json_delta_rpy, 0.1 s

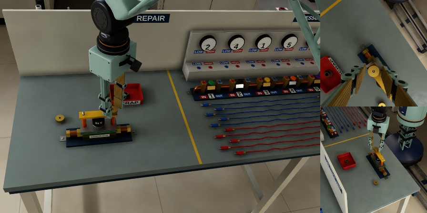R 702 488 150, 0 0 -100, -72 70 0, 46. Camera 5 567 876, 66 -23 -71, -21 -97 12

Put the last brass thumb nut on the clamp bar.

{"arm": {"position": {"x": 0.7, "y": 2.2, "z": 8.0}, "rotation": {"roll": 0.0, "pitch": 0.0, "yaw": 8.0}}}
